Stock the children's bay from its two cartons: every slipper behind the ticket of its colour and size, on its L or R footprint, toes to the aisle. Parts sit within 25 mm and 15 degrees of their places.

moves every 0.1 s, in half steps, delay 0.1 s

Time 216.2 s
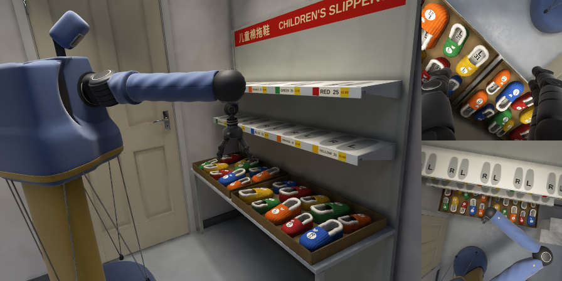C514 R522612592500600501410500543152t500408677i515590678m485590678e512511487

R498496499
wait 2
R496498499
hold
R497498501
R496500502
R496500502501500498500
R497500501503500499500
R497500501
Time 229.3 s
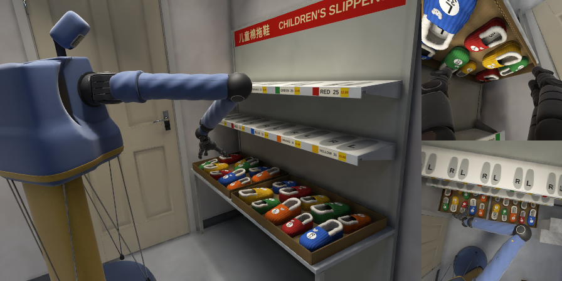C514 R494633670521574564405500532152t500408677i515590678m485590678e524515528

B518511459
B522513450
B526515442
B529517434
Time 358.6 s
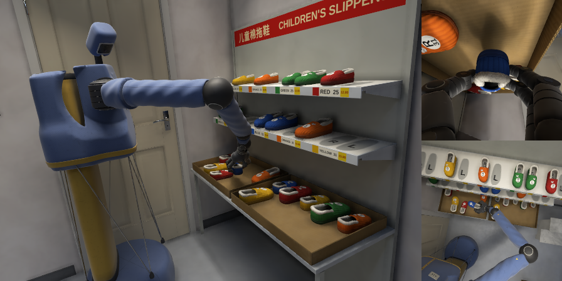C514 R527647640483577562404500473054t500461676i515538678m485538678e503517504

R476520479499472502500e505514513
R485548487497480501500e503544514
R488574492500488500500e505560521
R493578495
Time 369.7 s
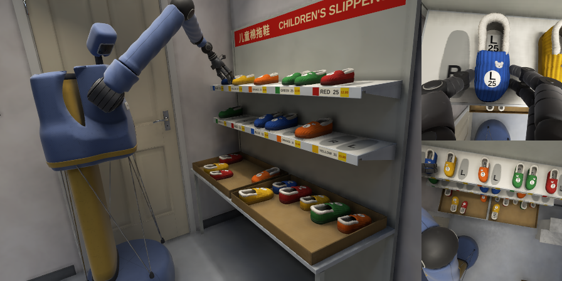C514 R529515729548585522542499409063t500457676i515543678m485542678e471419605

hold
R499504502t500514497i500489498m500489498
Rt500505500i500496500m500496500
Rt500499500i500501500m500501500
Rt500498500i500502500m500502500
Rt500497500i500503500m500503500
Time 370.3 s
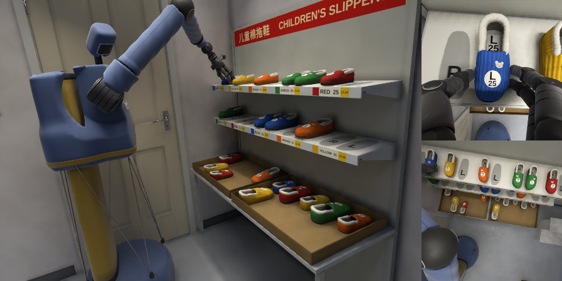C514 R529515729549585522542499409067t500455676i515544678m485544678e471420605

hold
Rt500498500i500502500m500502500
Ri500501500m500502500
R494500498m500503500
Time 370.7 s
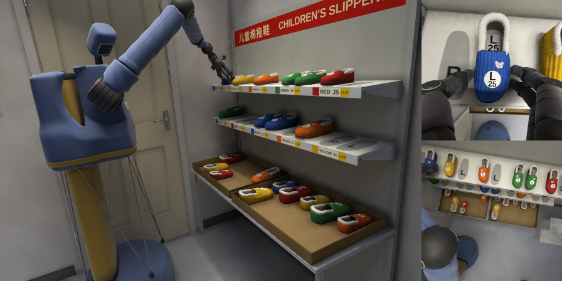C514 R529515729549585522542499409070t500453676i515547678m485545677e471420605

R481500492
R463498484
R436496473m500502501
R413492464
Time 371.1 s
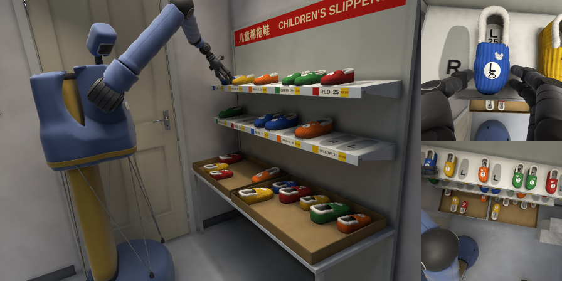C514 R522515725549585522542499409072t500453676i515547678m485548678e470417601

R402490459
R398490454m500499500e482470463
R396492453m500498500e478470465
R397494456e479472471
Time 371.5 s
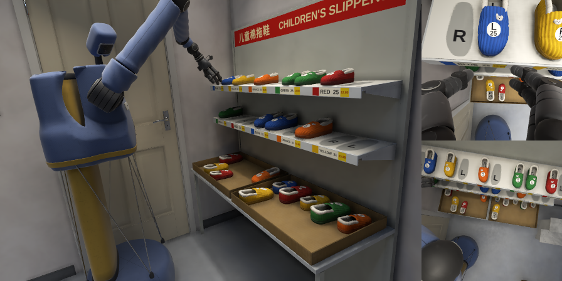C514 R501514715549584522542500409072t500453676i515547678m485548678e466410593

R410500458498504503500e482480480
R427510462497510505500e488488492
R458528469496518509500e502502508
R487544474494526513500
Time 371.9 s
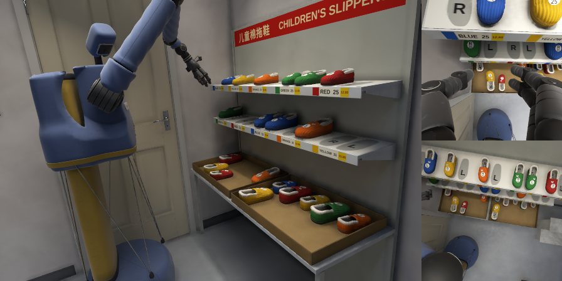C514 R486516707548586518536500407072t500452676i515547678m485547678e462407590

R505558475494532515500
R510562475495534514500e525532527
R512564472497536515500e507516529
R510562471497538515500e505512525
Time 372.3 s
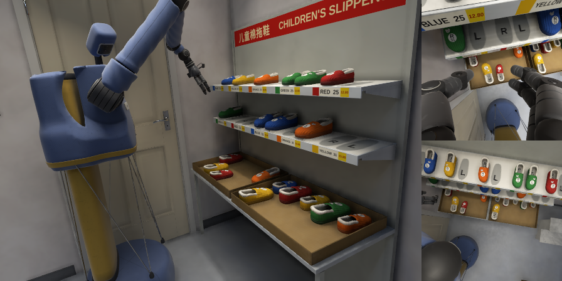C514 R489531700541591505511500401072t500452676i515547678m485547678e466411596

R510560471498536513500e524530519
R512564472500536514500e545546509
R515566471501536516500e552552502
R515564471503536514500
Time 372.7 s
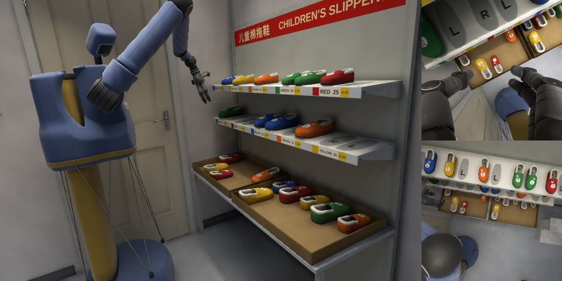C514 R492545694530595495484500401072t500452676i515547678m485547678e473419598

R512564472503536514500
R512562472504536512500
R512564472505536513500
R512566469505536513500
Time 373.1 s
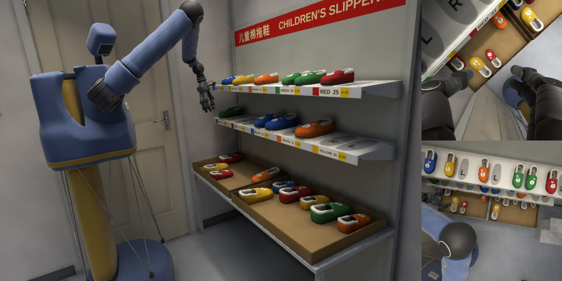C514 R495559687518598491457500410072t500452676i515547678m485547678e485431594

R512564469506536512500e551560465
R512564469509536511500e548560458
R513564470509536511500
R513566470509536511500
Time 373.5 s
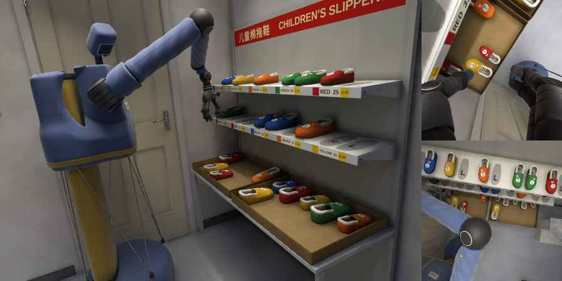C514 R498574680507600494434500424072t500452676i515547678m485547678e495444585

R512566469510536510500e552582439
R512564469512534508500e550588430
R513564467512534508500e544584426
R512564469512536508500e536576427
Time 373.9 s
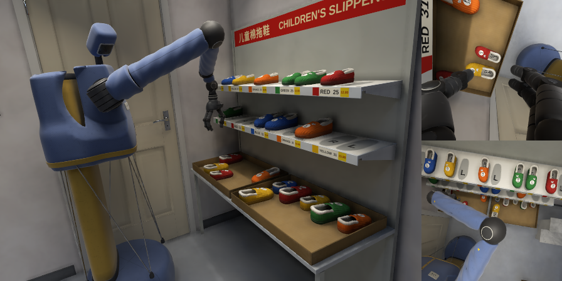C514 R501588673499600501417500444072t500452676i515547678m485547678e505461572

R512564469513536506500e529572426
R513562470514536505500e525572425
R518560471514536505500e520570422
R521560473514536505500e515570425
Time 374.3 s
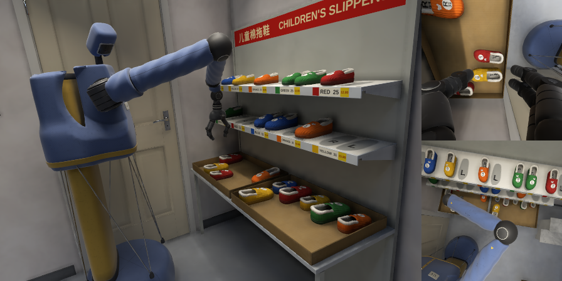C514 R505602667496599512405500469072t500452676i515547678m485547678e510476556

R529556476515536503500e511568427
R535550481516536501500e507564430
R541546482516536501500
R545546485514536500500
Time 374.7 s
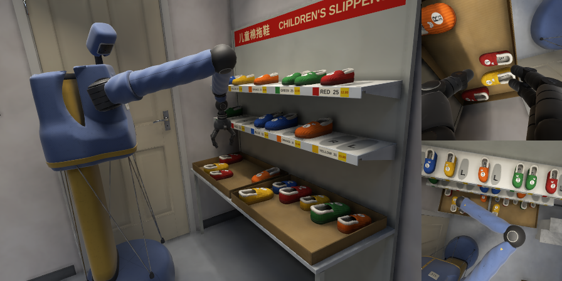C514 R513614663498597523400499496072t500452676i515547678m485547678e512489542

R551542489514536497500
R556538490515536496500
R557536491515536496500
R557538491515536496500e495552458
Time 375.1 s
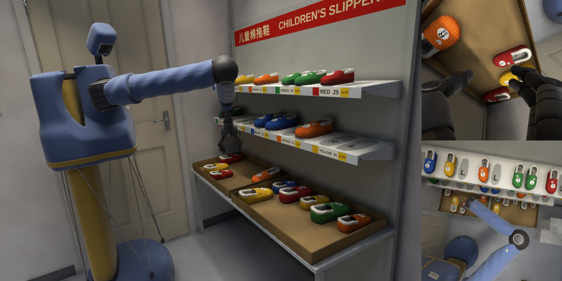C514 R525623660507594533403499523072t500452676i515547678m485547678e512501532

R556536493515536493500e496546468
R558536494516536491500e494548467
R558538494514536490500e495550475
R556538493513536492500
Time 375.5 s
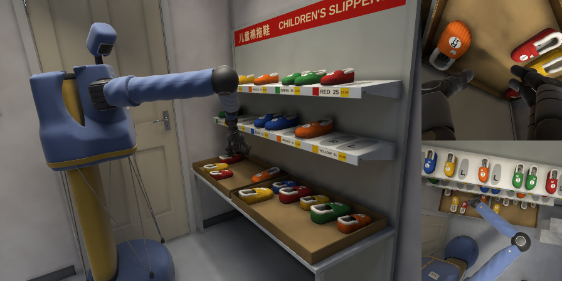C514 R539632658521590539413500549072t500452676i515547678m485547678e511510526

R555536494512536489500
R558536494512538489500
R558536494511538488500
R558538494509536487500e500546507
